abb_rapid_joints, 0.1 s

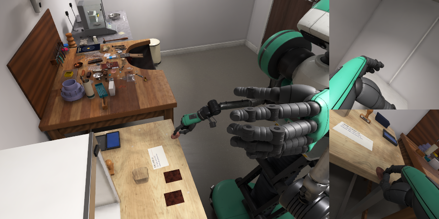R joints -22 7 3 118 -5 -47 17, 406 -269 -4, 23 -4 -97, 95 -19 23, 0, tips 33 78 94, 28 106 122, 5 40 64, -10 37 59, -22 38 55. L joints 57 16 5 126 11 -87 77, 497 267 660, 86 -50 -11, -50 -81 -31, 96, tips 15 12 123, 21 -106 124, 4 -106 125, -13 -107 122, -28 -104 102. Torso joints 391. Camera 645 467 854, -13 -74 -66, -97 22 -5
T_ROB_R: MoveAbsJ [-21.7,7.0,2.8,118.3,-4.7,-47.0,16.8], vmax, fine, tool0;
T_ROB_R: g_MoveTo 0.0;
T_ROB_R: Set_thumb [33.0,78.0,94.4];
T_ROB_R: Set_index [27.8,105.9,122.2];
T_ROB_R: Set_middle [5.4,39.8,63.7];
T_ROB_R: Set_ring [-10.1,37.5,58.8];
T_ROB_R: Set_little [-22.2,37.5,54.8];
T_ROB_L: MoveAbsJ [57.2,16.4,5.3,125.7,11.0,-86.7,76.8], vmax, fine, tool0;
T_ROB_L: g_MoveTo 96.0;
T_ROB_L: Set_thumb [15.1,12.0,123.1];
T_ROB_L: Set_index [21.1,-105.7,124.2];
T_ROB_L: Set_middle [4.0,-106.2,125.3];
T_ROB_L: Set_ring [-12.6,-106.9,121.5];
T_ROB_L: Set_little [-28.1,-104.4,102.2];
Set_torso [391.5];

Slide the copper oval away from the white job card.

T_ROB_R: MoveAbsJ [-20.6,8.7,2.0,117.3,-4.6,-48.7,18.3], vmax, fine, tool0;
T_ROB_R: Set_thumb [32.9,78.3,94.8];
T_ROB_R: Set_index [27.9,103.3,123.3];
T_ROB_R: Set_middle [5.4,39.8,63.6];
T_ROB_R: Set_ring [-10.1,37.5,58.7];
T_ROB_R: Set_little [-21.9,37.6,55.2];
T_ROB_L: MoveAbsJ [57.2,16.3,5.1,125.5,10.9,-86.6,76.9], vmax, fine, tool0;
